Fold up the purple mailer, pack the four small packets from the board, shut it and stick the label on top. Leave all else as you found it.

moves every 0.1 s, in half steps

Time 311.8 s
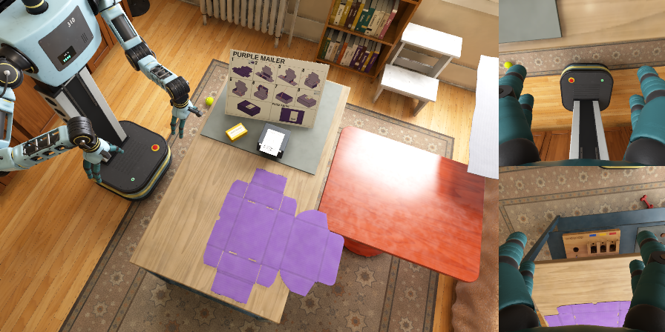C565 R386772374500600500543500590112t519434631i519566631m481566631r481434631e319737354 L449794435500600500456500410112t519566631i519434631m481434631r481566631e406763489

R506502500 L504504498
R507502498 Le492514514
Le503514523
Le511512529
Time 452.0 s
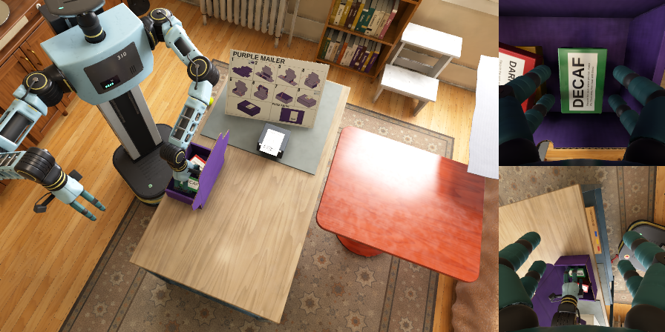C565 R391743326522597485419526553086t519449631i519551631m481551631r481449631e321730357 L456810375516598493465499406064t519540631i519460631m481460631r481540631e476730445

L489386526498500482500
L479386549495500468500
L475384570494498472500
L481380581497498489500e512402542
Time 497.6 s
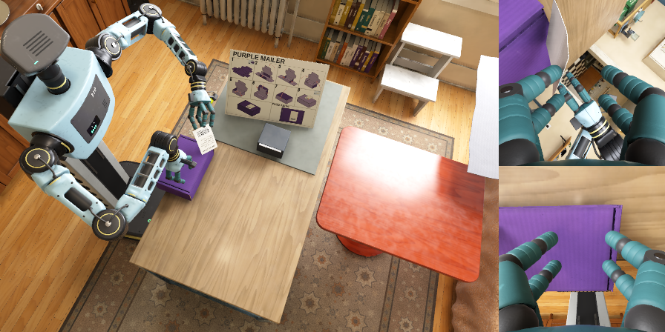C565 R450793375514599495464501407049t518467631i519532631m481533631r481467631e412747306 L469779422515545412566429475040t519528631i519472631m481472631r481528631e413746525

R451452389
R451452389
R453454395
R466468423
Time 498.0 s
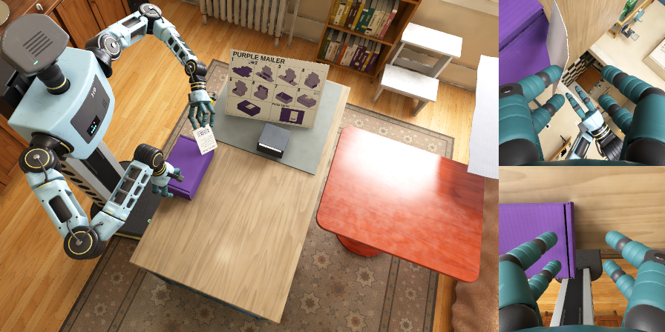C565 R442785358514599495464501407049t518467631i519533631m481533631r481467631e399742292 L469779422515545412566429475040t519528631i519471631m481472631r481528631e413746525

hold
hold
hold
hold
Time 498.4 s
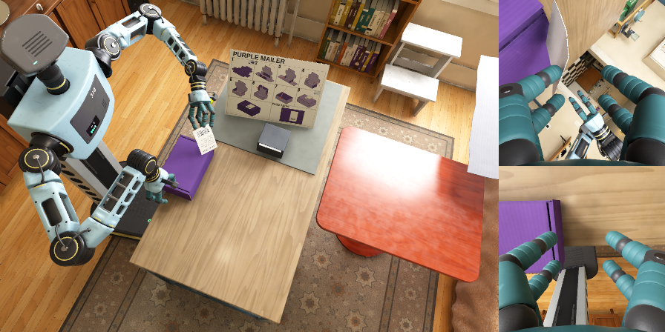C565 R439783352513599495464500407049t518467631i519533631m481533631r481467631e394740289 L469779422515545412566429475040t519528631i519471631m481472631r481528631e413746525

hold
R501502496
L503502494
L503502491
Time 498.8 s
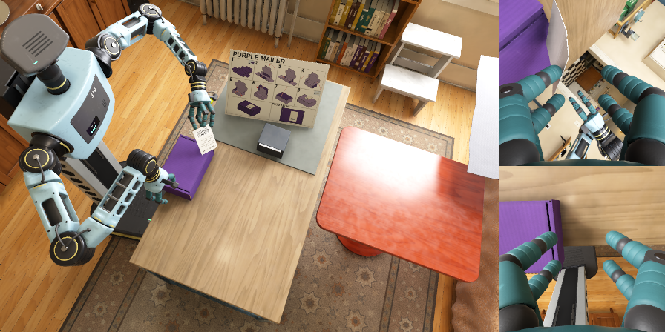C565 R439783352513599495464500407049t518467631i519533631m481533631r481467631e394740289 L469779422515545412566429475040t519528631i519471631m481472631r481528631e413746525

hold
hold
hold
R520512519500500497500t500505500i500495500m500496500r500505500 L503494497t500495500m500505500r500496500
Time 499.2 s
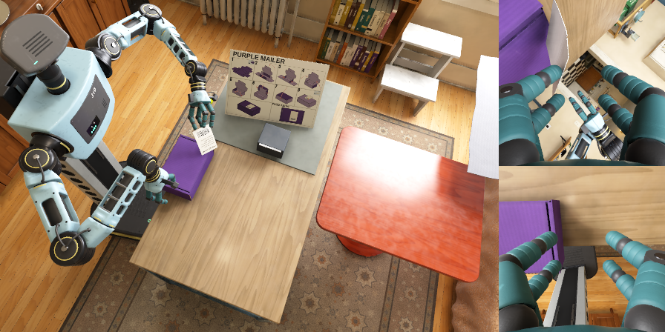C565 R439783352513599495464500407049t518467631i519533631m481533631r481467631e394740289 L469779422515545412566429475040t519528631i519471631m481472631r481528631e413747524

R539522540498500493500m500495500 L506486500
R554530559497498492500t500505500i500495500r500506500 L507482501t500495500r500496500
R558532566497498489500t500505500i500495500m500495500r500506500 L509480503t500495500m500505500r500496500
R560532568495498487500t500504500i500495500m500495500 L510480504t500495500m500505500r500496500
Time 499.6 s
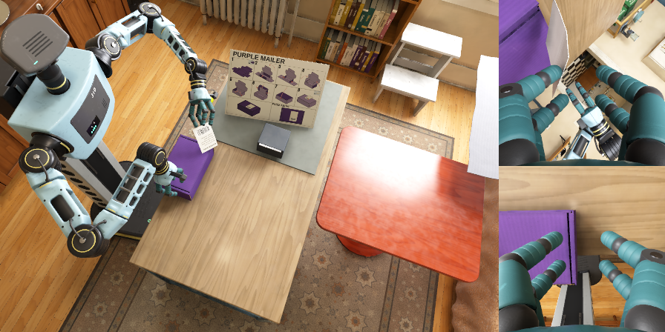C565 R447787361517598493465500406037t518473631i519527631m481528631r481474632e403743295 L470776423515545412566429475034t519521631i519471631m481478631r481523631e413745525

R558534566495500487500t500502499i500498499m500499500r500503499 L513478507t500495500r500496500
R554542571t500507498i500490497m500490498r500511497 L514478508t500495500m500505500r500496500
R551550577t500501500i500499500m500498500r500501500 L519478509t500495500m500505500r500496500
R549558579 L519478509t500495500r500496500
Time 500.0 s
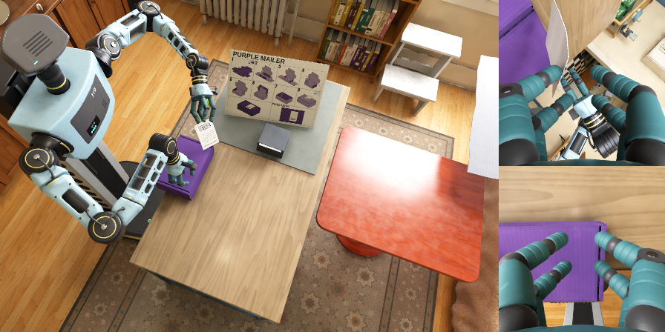C565 R456793373521597491464499407028t518478630i519522630m481522630r481480630e412746306 L471772425515545412566429475028t519515631i519471631m481483631r481518631e413744525

R546558577 L519478509t500495500m500505500r500496500
R533552556 L519478509t500495500m500505500r500496500
R519542532 L519480509t500495500r500496500
R507536513 L514486505t500495500m500505500r500496500
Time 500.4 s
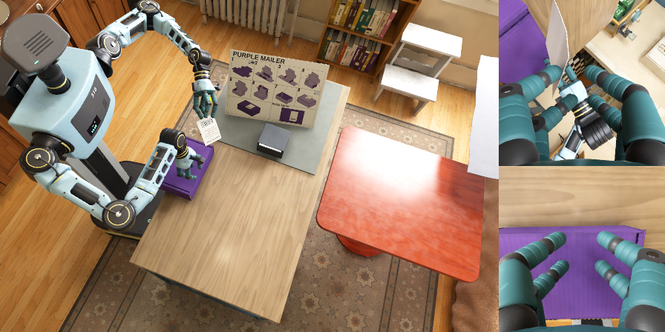C565 R460800381521597491464499407031t518476631i519524631m481523631r481477631e418750315 L473769427515545412566429475022t519510631i519471631m481488631r481515631e413743526

R503532503 Lt500495500m500505500r500502500
R501532499 Lt500496500
R501530499 Lt500497500m500505500
R503522497 Lt500499500i500501500m500501500r500499500
